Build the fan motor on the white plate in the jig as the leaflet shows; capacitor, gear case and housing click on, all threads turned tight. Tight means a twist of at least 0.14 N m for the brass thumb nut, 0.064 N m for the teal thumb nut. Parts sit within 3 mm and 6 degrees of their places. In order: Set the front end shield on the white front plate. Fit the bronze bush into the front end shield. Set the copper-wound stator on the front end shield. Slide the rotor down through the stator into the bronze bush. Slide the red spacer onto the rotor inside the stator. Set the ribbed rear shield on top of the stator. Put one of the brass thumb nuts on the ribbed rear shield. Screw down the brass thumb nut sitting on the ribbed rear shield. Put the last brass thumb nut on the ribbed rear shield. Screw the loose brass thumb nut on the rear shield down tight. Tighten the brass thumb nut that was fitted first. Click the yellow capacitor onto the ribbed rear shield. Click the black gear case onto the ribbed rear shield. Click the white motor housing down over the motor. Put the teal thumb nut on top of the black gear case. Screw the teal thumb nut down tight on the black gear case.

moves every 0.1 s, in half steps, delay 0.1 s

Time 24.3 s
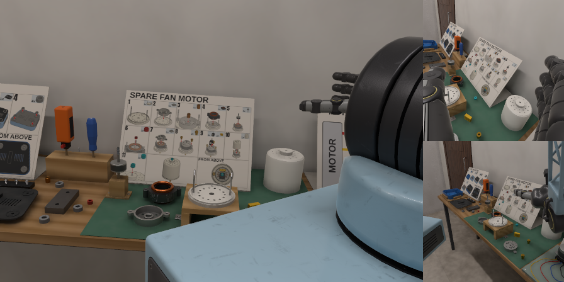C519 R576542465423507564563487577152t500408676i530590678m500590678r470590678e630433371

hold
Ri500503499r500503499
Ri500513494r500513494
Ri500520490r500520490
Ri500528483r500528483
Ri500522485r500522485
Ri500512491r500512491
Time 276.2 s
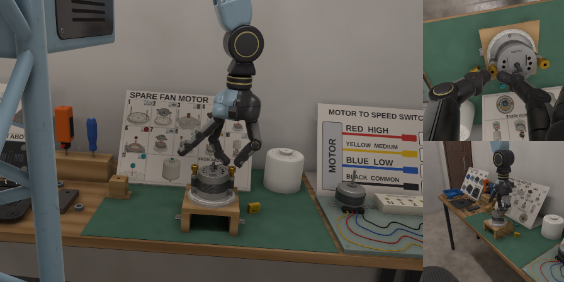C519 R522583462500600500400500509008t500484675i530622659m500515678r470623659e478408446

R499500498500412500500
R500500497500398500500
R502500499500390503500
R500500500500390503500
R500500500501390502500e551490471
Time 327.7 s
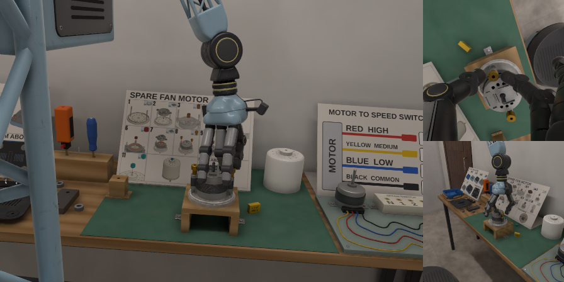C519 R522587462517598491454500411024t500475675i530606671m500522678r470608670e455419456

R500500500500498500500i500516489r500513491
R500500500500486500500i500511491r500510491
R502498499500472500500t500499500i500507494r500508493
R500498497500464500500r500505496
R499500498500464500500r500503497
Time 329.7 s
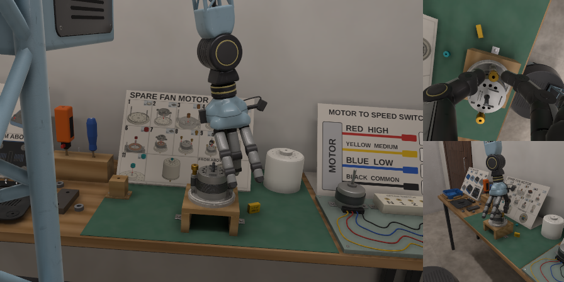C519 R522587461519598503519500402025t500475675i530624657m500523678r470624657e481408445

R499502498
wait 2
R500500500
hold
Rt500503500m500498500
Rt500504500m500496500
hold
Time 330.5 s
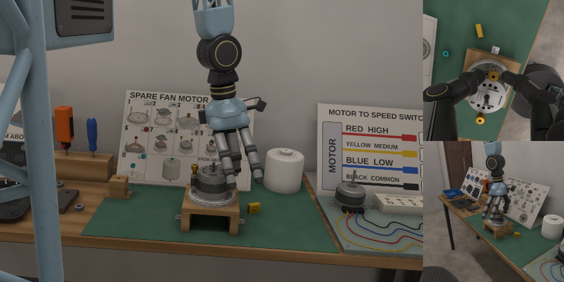C519 R522588461519598503519500402021t500476675i530624657m500521678r470624657e481408445

Rt500504500m500496500
Rt500504500m500496500
Rt500504500m500496500
Rt500499500m500499500
Rt500510496i500497503m500484493r500497503
Rt500520490i500494505m500468483r500493506
Rt500528486i500493506m500459475r500493506
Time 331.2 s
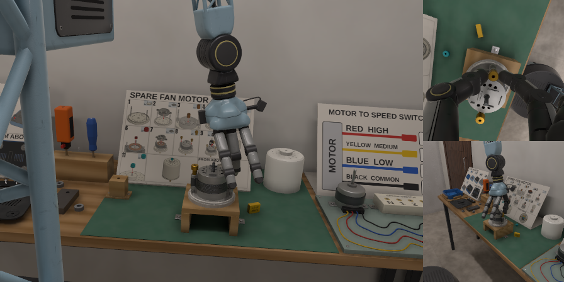C519 R522588461519598503519500402012t500481675i530623658m500516677r470623658e481409445

Ri500492506m500460476r500492506
Ri500492506r500492506
R500498500500508500500i500492506r500492506
R498498501500520500500i500492505r500492505
R498498501500530500500i500492505r500492505
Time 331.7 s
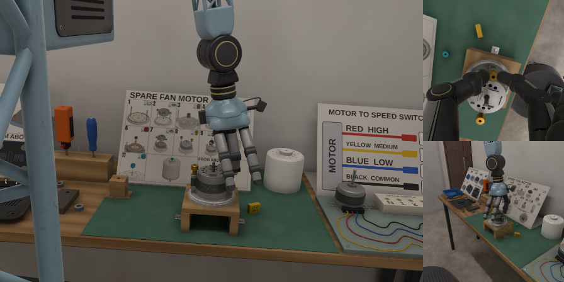C519 R522588461519598502514500401010t500482674i530611667m500516677r470611668e478409446

R501498502500534500500i500492505r500492505
R501498502500526500500i500492505r500492505
Ri500492504r500493504
R500498500
hold
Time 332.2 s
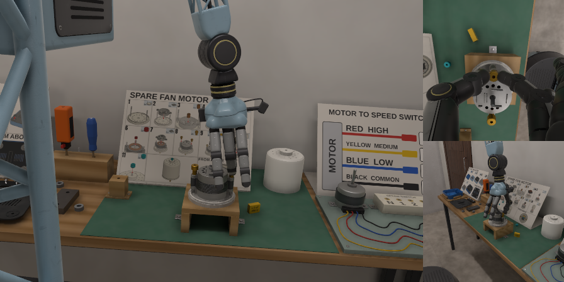C519 R522588461519598499495500400010t500482674i530599675m500516677r470600675e471411449

Ri500497501
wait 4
R502496499
hold
hold
R502498499500518500500
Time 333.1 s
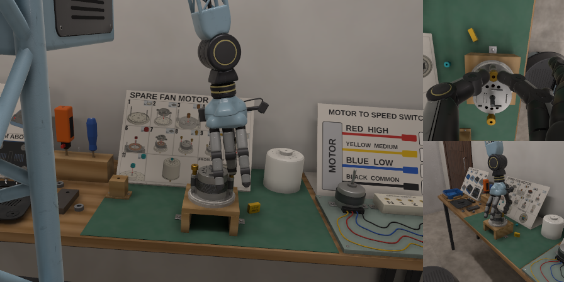C519 R522588461519598499495500400010t500482674i530595676m500516677r470598675e472411449

R503498500500532500500
R500498500499526498500
hold
R497498500
hold
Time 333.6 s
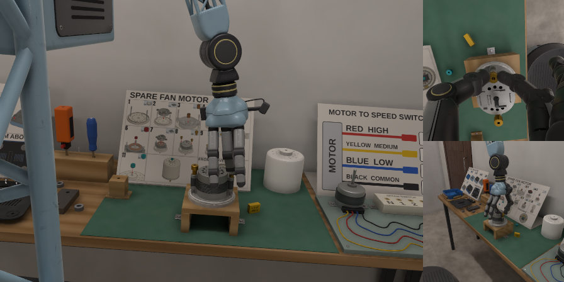C519 R523588461519598496480500402010t500483674i530595676m500516677r470598675e464414452

hold
Rt500519492m500468484r500499500
Rt500507498m500489496
Rt500499500m500499500r500501500
Rm500500499r500501500
Rt500500499m500500499
Rt500500499m500500499
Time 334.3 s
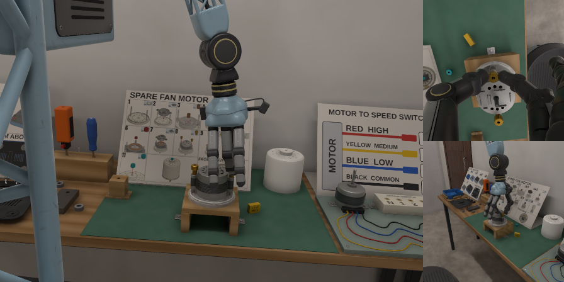C519 R522587461519598496480500402015t500480674i530595676m500518677r470599675e464414452

Rt500498499m500502499
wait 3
Rt500499501i500508496m500501501r500507496
Rt500498501i500519490m500502501r500514491
R500500500500498500500t500498502i500520488m500502501r500515490
R500500500500486500500t500498502i500518488m500502501r500515489
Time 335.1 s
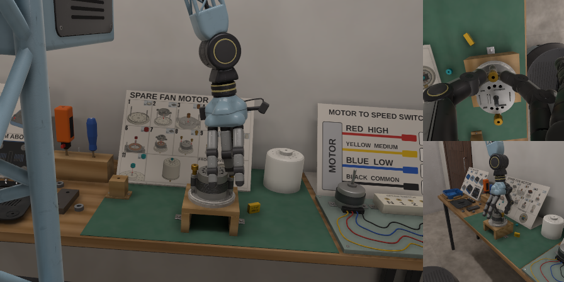C519 R522587461519598496481499402021t500477675i530611668m500521677r470610668e464414452

R499500498500472500500t500498501i500512491r500513490
R499500498501466502500i500508493r500510492
R499500498501464502500i500504496
R499500498501464502500i500502498r500503498
R498498501501468502500i500503497r500502499
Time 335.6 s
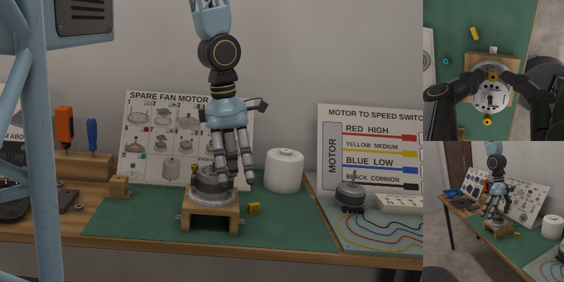C519 R522588461519598501510499401024t500475676i530620661m500522678r470624657e477409447

R500498500500480500500i500503497
Ri500505496
Ri500503497
Rr500501499
Ri500505496
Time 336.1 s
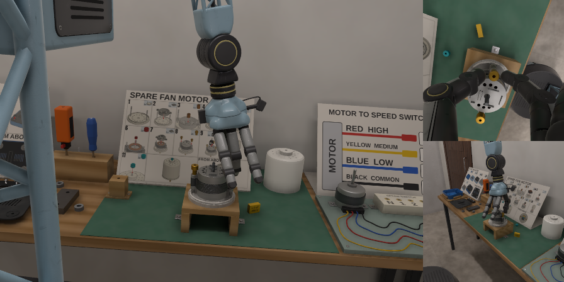C519 R522587461519598503519499402024t500475676i530620662m500522678r470624658e480408445

Ri500503497
hold
Ri500505496
Ri500505496
R500502500
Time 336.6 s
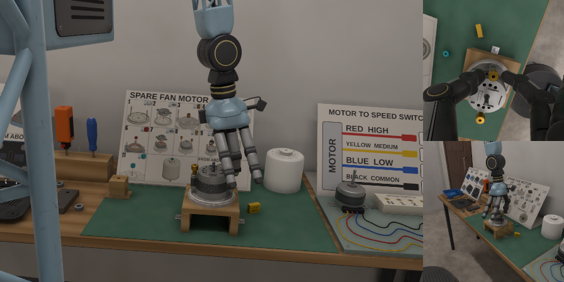C519 R522587461519598503519499402024t500475676i530622660m500522678r470623658e480408445

Ri500503497
hold
hold
Rt500503500m500496500
Rt500505500m500495500
Rm500495500
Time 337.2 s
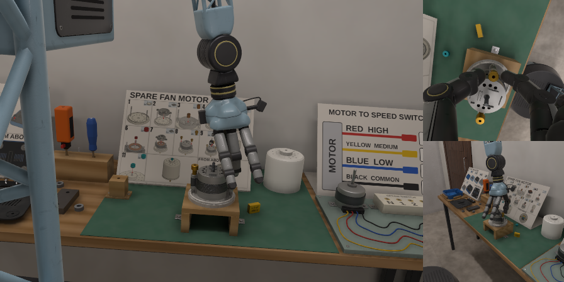C519 R522588461519598503519499402021t500476676i530624657m500521678r470623658e480409445

Rt500505500m500495500
Rt500505500m500499500
Rt500501500m500498499
Rt500511495i500497503m500482492r500499500
Rt500521490i500493506m500466482r500496503
Rt500528485m500457474r500493506
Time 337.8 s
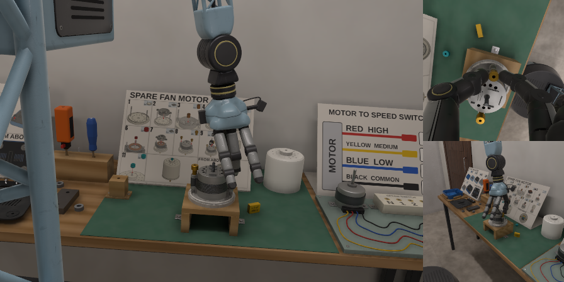C519 R522588461519598503519499402012t500481676i530624658m500517678r470621660e480409445

Ri500492506m500458475r500493505
Ri500492506r500495504
Ri500492506r500495503
R499498498500506500500i500492505r500494504
R500498500500520500500i500492505
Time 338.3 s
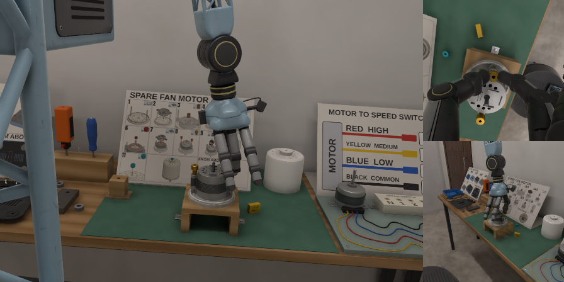C519 R522588461519598503518499402010t500482675i530611668m500516677r470610669e479409446

R500498500502530499500i500492505r500494504
R498498501502532499500i500492505
R500496500500526500500
Rr500499500
R500498500
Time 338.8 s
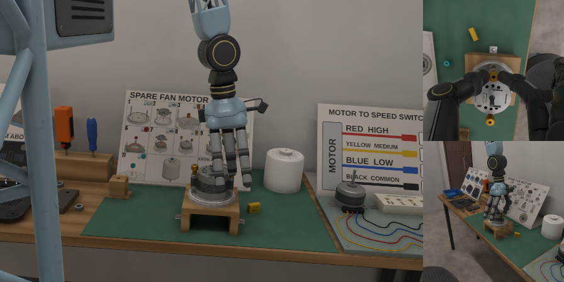C519 R522588462519598499495500400010t500482675i530600674m500516677r470603673e470412450

hold
Rm500458475r500497501
hold
Rr500495502
Rr500495502
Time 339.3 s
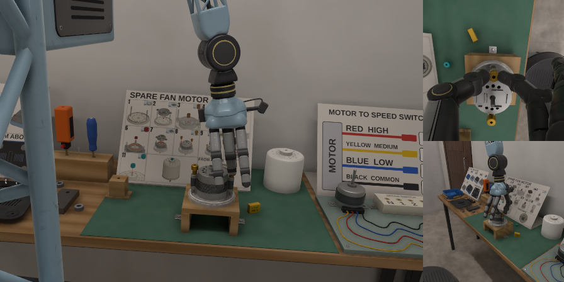C519 R522588462519598499496499400010t500483675i530599675m500516677r470598675e470412450

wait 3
R499496498
hold
hold
R500496497500488500500
R500496497500476500500
R500496497501480502500
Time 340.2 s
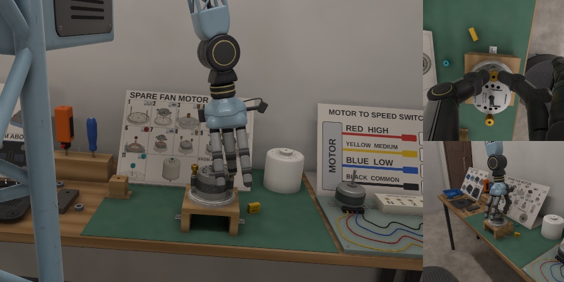C519 R522588461519598500505499400010t500482675i530599675m500516677r470596676e474411448

hold
hold
R500500500500500500500
hold
hold
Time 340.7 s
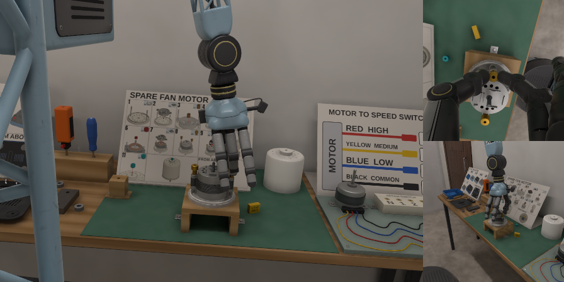C519 R522588461519598501508499400010t500482675i530599675m500516677r470596676e476410447

hold
R499498498t500523489m500464480r500499501
Rt500510496m500484494r500499500
Rt500499500m500499500r500500499
Rm500501500r500501500
Rr500501500
Rt500500499m500500499
Rt500499499m500502499
Rt500494500i500506497m500507500r500507497
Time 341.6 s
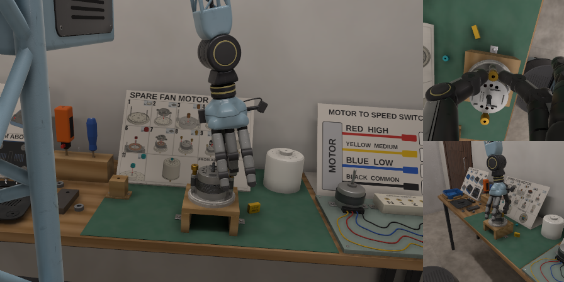C519 R522588461519598501508499400015t500479675i530599675m500518678r470596676e476410447

Rt500491500i500514491m500509500r500517491
Rt500492501i500518488m500507501r500522487
Rt500496501i500515489r500518487
Ri500511491r500510492
Ri500507494r500507494
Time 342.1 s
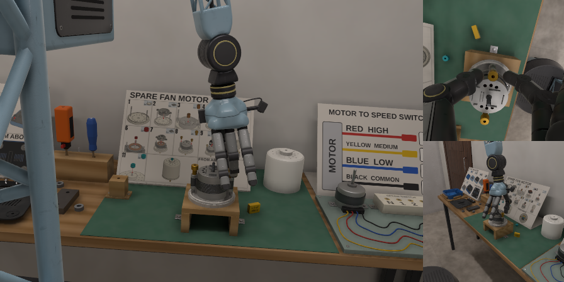C519 R522588461519598501508499400032t500471676i530618663m500526678r470618663e476410447

Ri500505495r500505496
Rr500504497
hold
R500498500
R500478500502508499500
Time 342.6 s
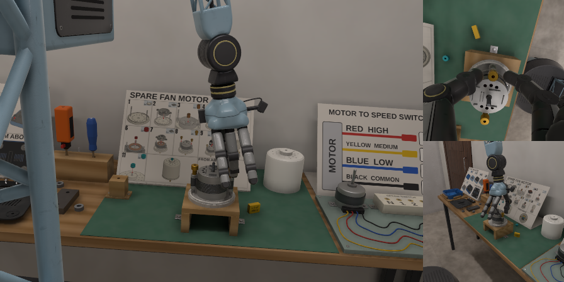C519 R522588461519598501508499400032t500471676i530624657m500527678r470624658e476410447

R498452501502516499500i500501500
R491450502500534500500e422476510
R484466502500550500500e400502524
R482480503499560498500e389522533
R481484502499568498500
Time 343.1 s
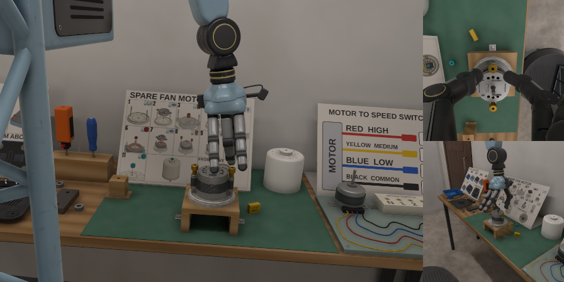C519 R520579461518598497480501402032t500471676i530625657m500527678r470624658e457407450

R478484501499576498500
R477488503499580498500
R478492504499582498500e419550522
R480494503500584500500
R480494503500586500500
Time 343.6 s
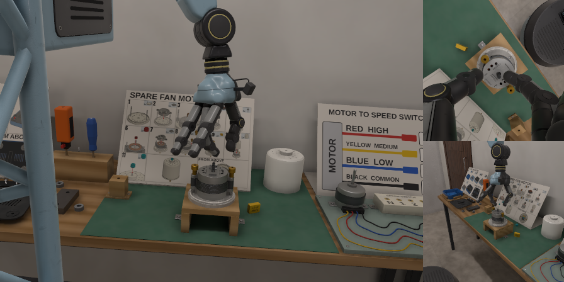C519 R513575462512598486420501440032t500471676i530625657m500527678r470624658e434418456

R478496501500588500500
R477498503500590500500
R476500501500592500500
R477502500500594500500e500520507
R474504500500598500500
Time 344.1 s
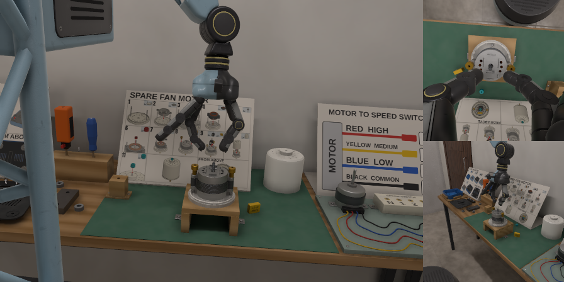C519 R507574462497598482402501519032t500471676i530625657m500527678r470624658e427426459

R474508500501600502500
R474516500501600502500
R479526499501598502500
R483536498501598502500
R490544497500578500500
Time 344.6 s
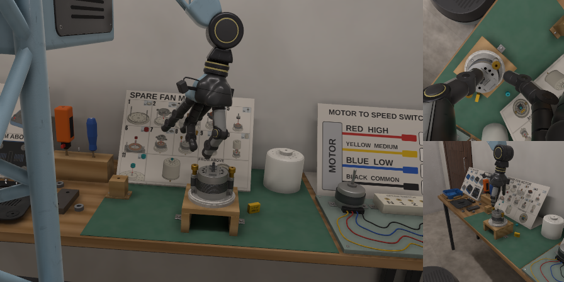C519 R500579463484598492455500589032t500471676i530625657m500527678r470624658e430431460

R496546498500538500500
R500536500501510502500
R500518500
hold
hold
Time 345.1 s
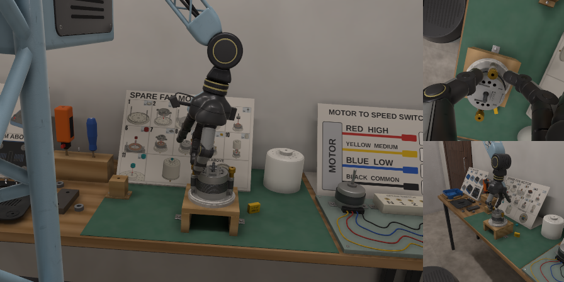C519 R499587463481598497480500598032t500471676i530625657m500527678r470624658e433435462

R497502500
R494506499
hold
hold
hold
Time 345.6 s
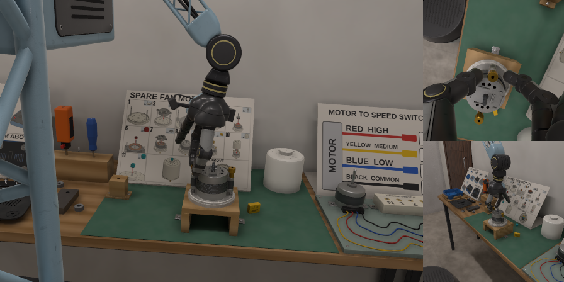C519 R499588463481598497480500598032t500471676i530625657m500527678r470624658e433436462

hold
hold
R500500500
R501502502
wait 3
Rt500504500m500497500
Rt500505500m500495500
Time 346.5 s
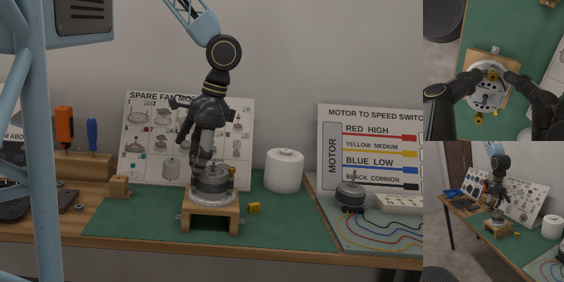C519 R499588463481598497480500598031t500471676i530625657m500526678r470624658e433436462

Rt500505500m500495500
Rt500505500m500495500
Rt500505500m500495500
Rt500505500m500495500
Rt500501500m500495500
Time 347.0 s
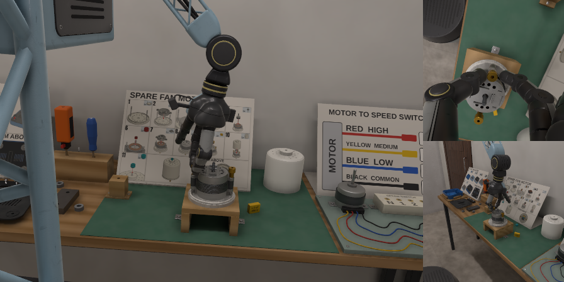C519 R499588463481598497480500598017t500478676i530625657m500518678r470624658e433436462

Rm500495500
Rt500502499m500499499
Rt500513495i500498502m500484493r500499501
Rt500524489i500494505m500469483r500495504
Rt500531485i500491508m500459475r500492507
Ri500492507r500492507
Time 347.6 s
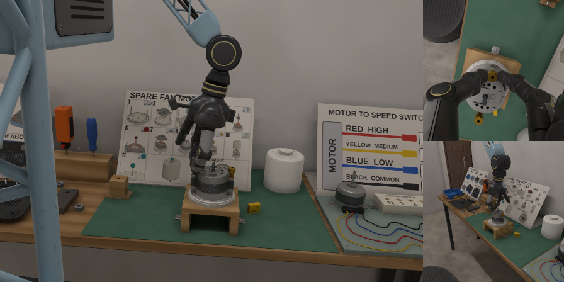C519 R499588463481598497480500598011t500480675i530620662m500515677r470619662e433436462

Ri500492506r500492506
R500498500500506500500i500492506r500492506
R500498500500516500500i500494504
R500498500500522500500
R500498500500526500500
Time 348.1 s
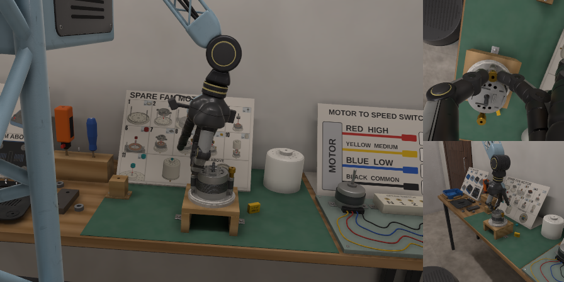C519 R499588463481598499490499599011t500481675i530606672m500515677r470609670e434436462

R500498500499520498500r500499500
hold
R498498501500502500500
Rt500528486i500504497r500495503
Rr500493504
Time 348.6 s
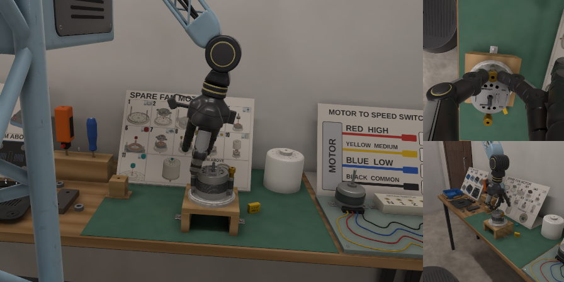C519 R499588463481598500499500600010t500481675i530604673m500515677r470607670e434435462

hold
hold
R500498500500512500500r500497501
R500498500500522500500
R499498498500526500500r500497501
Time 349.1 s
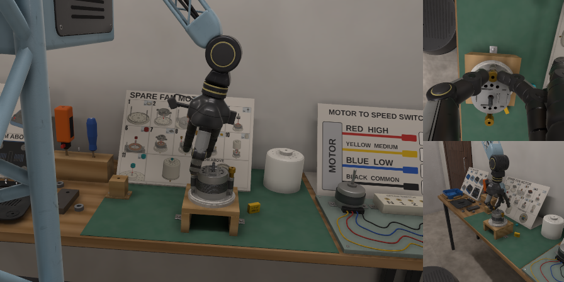C519 R499588463481598502506500600010t500481675i530602674m500515677r470599675e434435462

R499498498500524500500r500496502
R500498500500516500500
R500498500
hold
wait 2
R500498500500518500500
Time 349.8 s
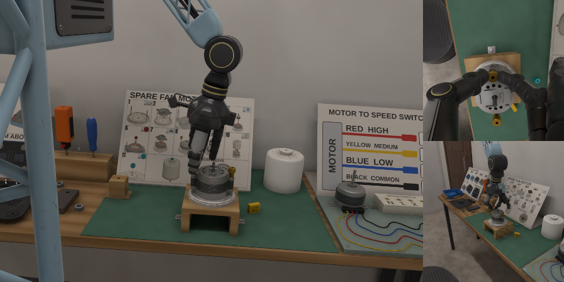C519 R499588462481598504517499599010t500481675i530602674m500515677r470595676e435434462

R500498497500530500500
R500498497500524500500
R500498500
hold
hold
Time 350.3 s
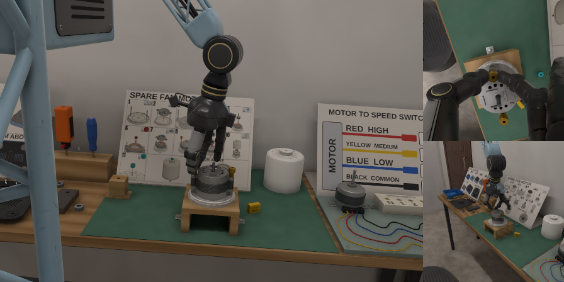C519 R499588462482598507531499595010t500481675i530602674m500515677r470595676e436433461

hold
R500498500499516498500
R499498498499530498500
R499498498500524500500e494498499
hold
hold
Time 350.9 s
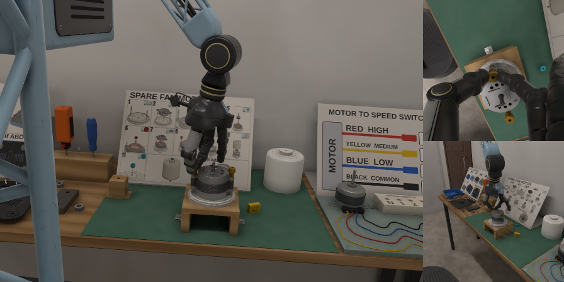C519 R499588462483598509544499590007t500483675i530602674m500513676r470595676e435433461

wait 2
Rt500514494i500503498m500479490
Rt500501500i500501500m500499500
Rt500499500m500499500
Ri500501499m500499499
Rt500500499m500498499
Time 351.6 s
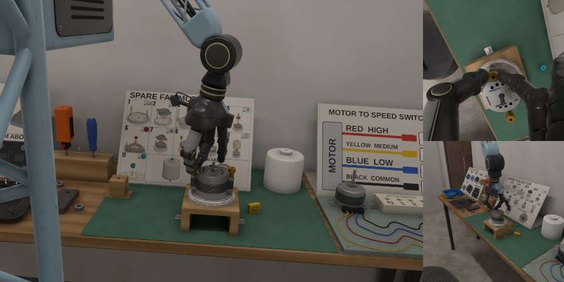C519 R499588462484598509544499590014t500480676i530602674m500517678r470595676e435433461

Rt500500499m500499499r500502499
Rt500497499i500502499m500503499r500505497
Ri500501500m500504499
Rt500497500i500501500r500504498
Ri500508495m500502501r500509496
